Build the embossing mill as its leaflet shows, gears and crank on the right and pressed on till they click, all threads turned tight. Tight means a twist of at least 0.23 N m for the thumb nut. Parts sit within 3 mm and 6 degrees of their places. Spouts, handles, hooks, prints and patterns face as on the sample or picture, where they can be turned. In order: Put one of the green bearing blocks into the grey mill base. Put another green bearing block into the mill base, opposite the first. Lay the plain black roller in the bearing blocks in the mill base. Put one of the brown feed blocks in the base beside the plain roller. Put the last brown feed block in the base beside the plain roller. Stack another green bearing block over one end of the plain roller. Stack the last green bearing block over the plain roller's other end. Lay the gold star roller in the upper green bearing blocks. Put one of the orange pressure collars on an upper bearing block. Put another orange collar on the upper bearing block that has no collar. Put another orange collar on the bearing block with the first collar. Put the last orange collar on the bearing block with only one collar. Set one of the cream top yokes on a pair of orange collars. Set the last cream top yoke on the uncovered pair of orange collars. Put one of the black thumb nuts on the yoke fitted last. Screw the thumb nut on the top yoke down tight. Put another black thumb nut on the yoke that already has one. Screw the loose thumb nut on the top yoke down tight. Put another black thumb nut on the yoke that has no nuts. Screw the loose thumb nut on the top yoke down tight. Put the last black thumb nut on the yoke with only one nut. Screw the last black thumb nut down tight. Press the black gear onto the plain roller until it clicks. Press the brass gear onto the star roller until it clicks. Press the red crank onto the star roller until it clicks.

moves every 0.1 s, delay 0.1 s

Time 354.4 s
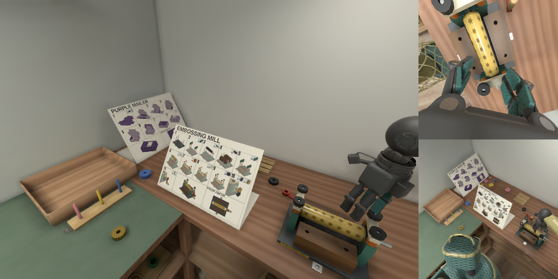C528 R607601341496600508596501527068e667532230

R483495539505529509500e493498522
R484497539505529511500
R484499538504529512500
R485501537502528513500
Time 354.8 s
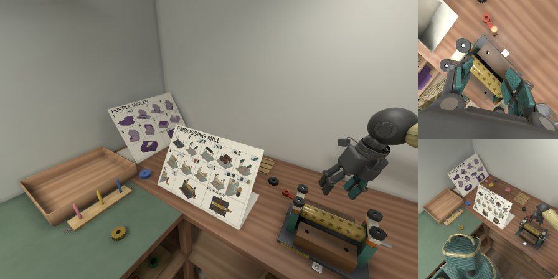C528 R600600358488598518598515485068e663530240

R485503538501527515500
R486506537500527516500
R487509536498527517500
R487512534496525518500
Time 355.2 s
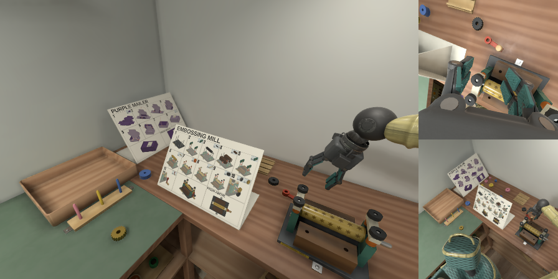C528 R593602376474593526575536444068e659533253

R488514534495524519500
R489517533494524519500
R490519531493523520500
R490520530491522521500
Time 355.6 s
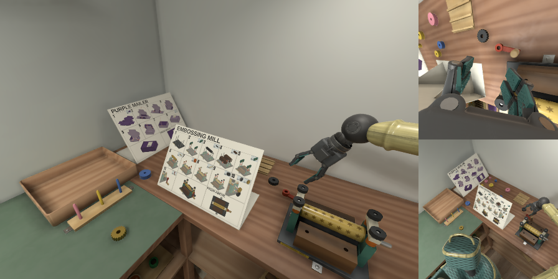C528 R589609390458586529538546420068e657541263

R492521529490521521500
R492521528488519521500
R492521528487518522500
R491521527486517522500
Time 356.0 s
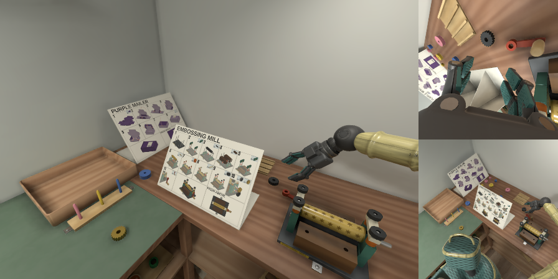C528 R585616401443577529504538407068e656551271

R492521527485516521500e495545520
R492521527485514520500e494556520
R492522526486512518500e491559521
R492520523489508514500e488544518
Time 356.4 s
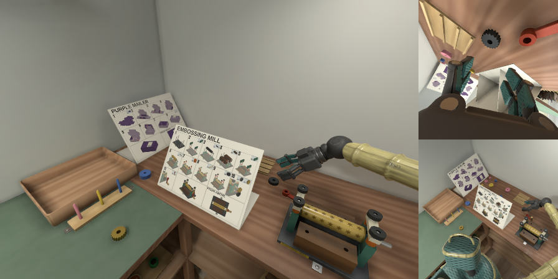C528 R582625413428564527475512404068e653570280

R494517519493505509500
R495512513497503505500
R497507507
hold
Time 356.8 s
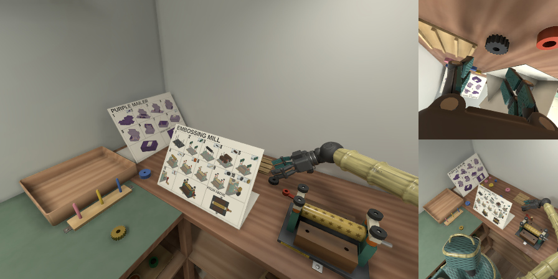C528 R579631420422557526468500405068e648583288

R500501500
hold
R500500500
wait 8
R500500499
hold
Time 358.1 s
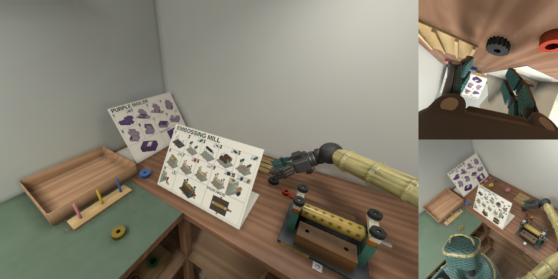C528 R579632420422557527467500405068e648583288

hold
R500499500
hold
Re500515499
hold
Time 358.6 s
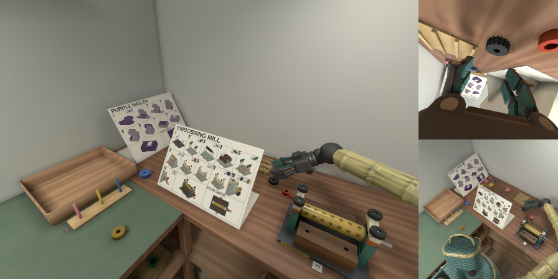C528 R580631420423557527467500405068e648584288

hold
hold
hold
hold
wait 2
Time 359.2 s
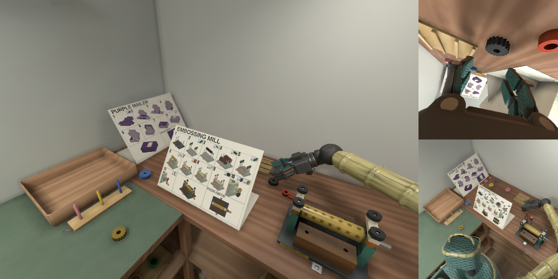C528 R580633420422557527467500405068e648588287

hold
R497505499
R495512499
R496519499
R497521499
R499518499
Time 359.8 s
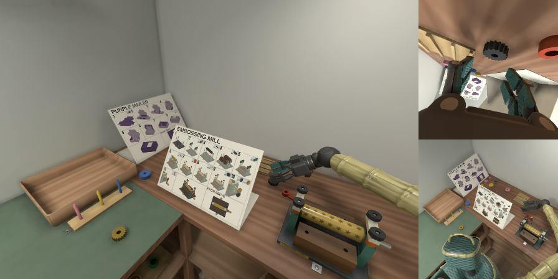C528 R578637420422557527467500405068e648591288

R499511500
R500505500
hold
hold
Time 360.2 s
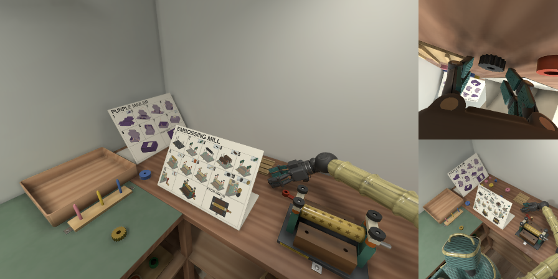C528 R578643420422557527467500405068e647594288

R500499500500500500460
R499499500500500500460
R499500500500500500460
R500500500500500500460
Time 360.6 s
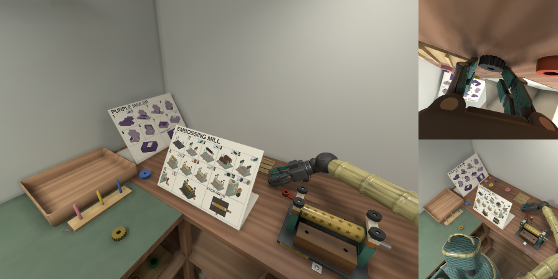C528 R578643420422557527467500405044e647594288

R500500500500500500490
R500500500500500500490
R500500500500500500490
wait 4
R499496500
R500490498
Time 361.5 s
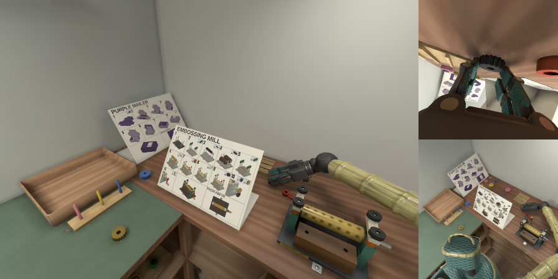C528 R578643420422557527467500405043e647594288

R503480493501499498500
R506472487503497497500
R508465479507494494500
R510463471510491491500
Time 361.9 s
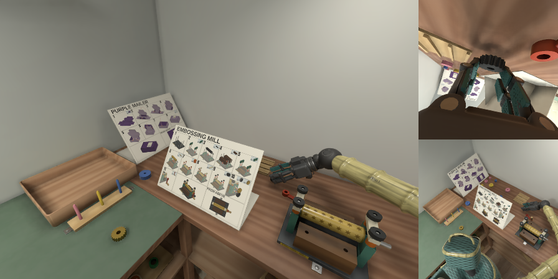C528 R579635417423558527469503405043e650589285

R511462465513488488500
R510463462515486487500
R508464460516484486500
R507464460516483485500
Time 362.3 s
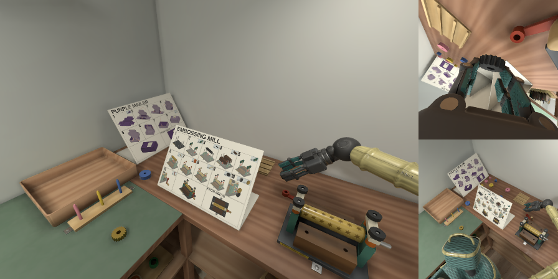C528 R584620403429565527486525404043e659577272

R507465460515482485500
R506465460515482486500
R507466459515481487500
R508467458515481487500
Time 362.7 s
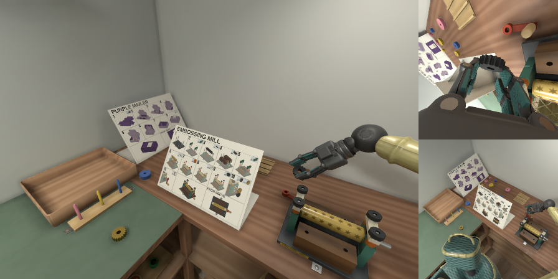C528 R587603383439574527521549415043e668564254

R510469457514481487500
R511471457514481487500e511492465
R514474456513480488500
R517477455513479488500
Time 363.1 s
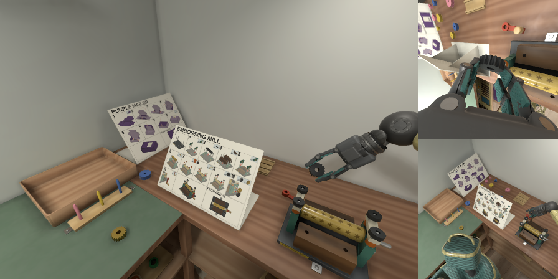C528 R592589365446579528553558438043e673559238

R521481455513479488500
R524486455513479488500
R528492457512479489500
R531499458512479490500e509516454
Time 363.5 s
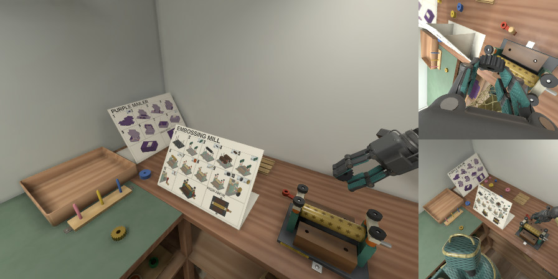C528 R602582346452583529577556469043e677560219

R534506460512479490500
R536513463512479490500
R536519467512479490500
R536524470512479490500
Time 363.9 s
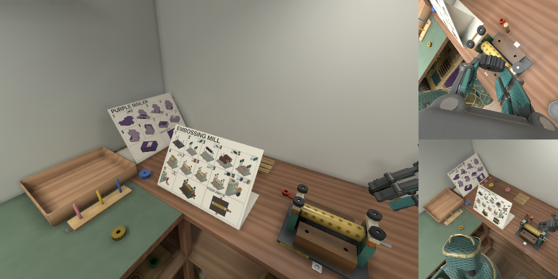C528 R614584331455584530588547500043e679566204

R536529474512479490500
R535533477512479491500
R533537482512479491500
R530540486513479491500e497521471
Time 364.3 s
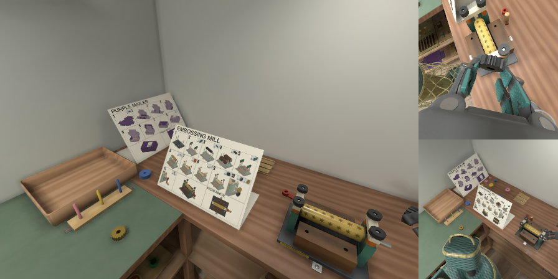C528 R630596319457584532588531536043e679574186

R526543490513479491500
R521546494513480491500
R513549501512480492500
R504549507512482492500
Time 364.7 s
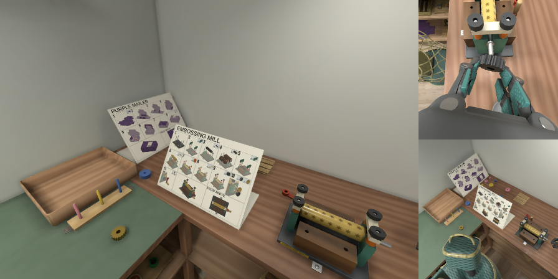C528 R641615314457583535575511565043e678581176

R494544513510485494500
R485536516508489495500
R481526517505493497500e503511517
R481517514503497498500e501510515
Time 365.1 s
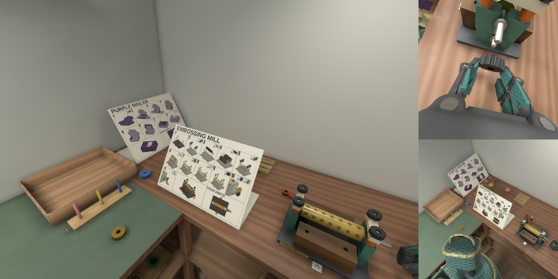C528 R640634319456582537558494582043e678587179

R486508510501499499500
R491503505
R495502502
R499499501
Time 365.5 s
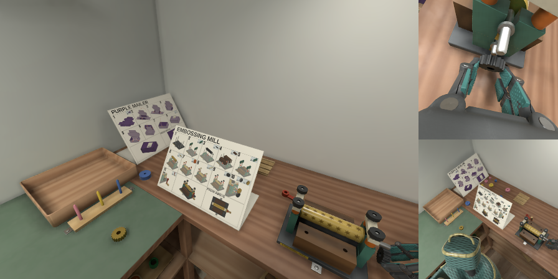C528 R634640324456582537555492583043e679590184

hold
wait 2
R499500500
hold
R498500500
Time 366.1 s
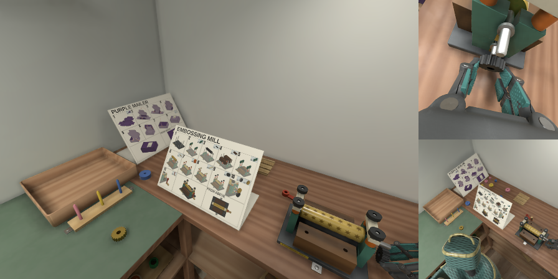C528 R634640324456582537555491583043e679590184

hold
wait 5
R499500501
R497499502500500499500
R496499503
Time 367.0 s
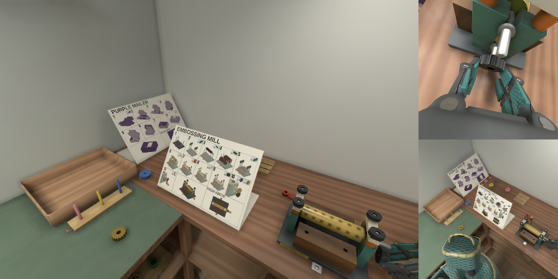C528 R633640324456582537555491583043e679590184

R495499504
R494500504
R494500503
R495500503
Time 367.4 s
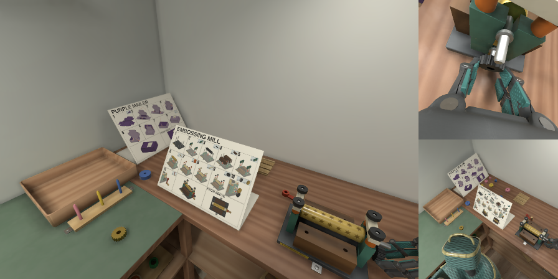C528 R631640325457582537555491583043e679590186

R495500503
R495500503
R495499503
R495499504
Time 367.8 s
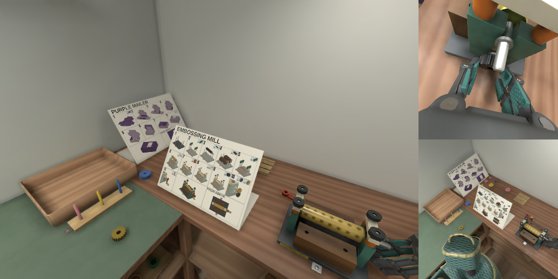C528 R629640327457582537555491583043e679590187

R494500504
R494500504
R495500503
R495500502501500500500
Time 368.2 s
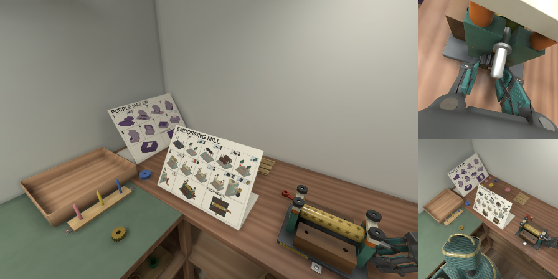C528 R628640328457582537555491583043e679590189

hold
hold
hold
R498500501
R500500499
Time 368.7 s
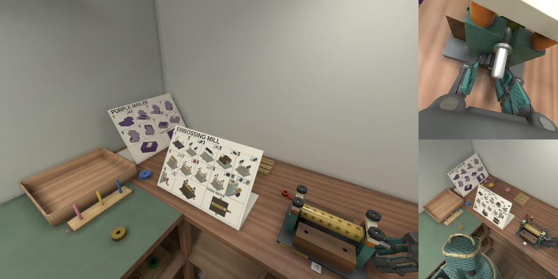C528 R628640328457582538555490583043e679590189

R501500499
hold
R501500499
R500500499
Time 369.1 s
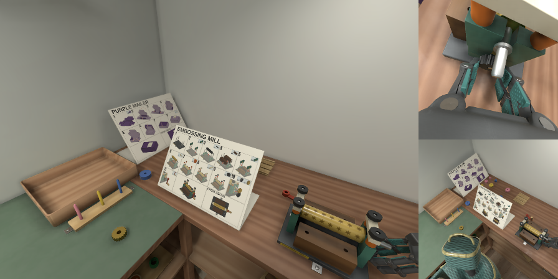C528 R628640327457582538555490583043e679590188

hold
R500500500500500500514
R500500500
hold
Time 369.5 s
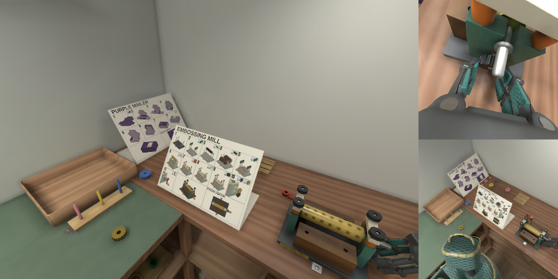C528 R628640327458582538555490583044e679590188

R499499501
R499499500
R502500498
R507499495
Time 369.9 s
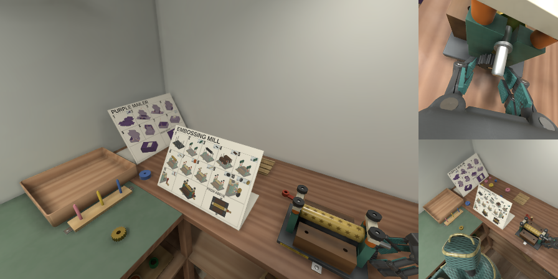C528 R628640327457582538555490583057e679590188

R513494489
R516487483499501501510
R512476477497503502500
R505466475496505504500e496493477
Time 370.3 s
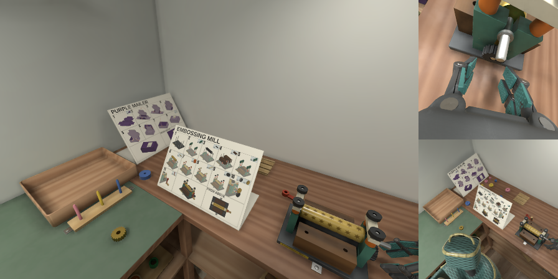C528 R633637323457582538556491582059e679589182

R493459477494507505500
R482456480492509507500
R471457484490511508500
R462461487489512509500
